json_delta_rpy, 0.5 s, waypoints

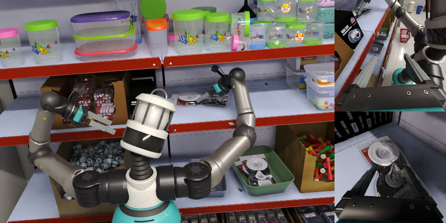R 556 -283 1141, 57 53 -63, 69 -73 1, 80. L 195 114 1210, 18 -78 -59, -96 -28 8, 80. Camera -871 -99 1768, 90 0 -43, -3 -100 -7

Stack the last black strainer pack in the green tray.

{"right": {"position": {"x": -13.9, "y": -13.2, "z": 22.4}, "rotation": {"roll": 1.3, "pitch": -1.1, "yaw": 0.0}}}
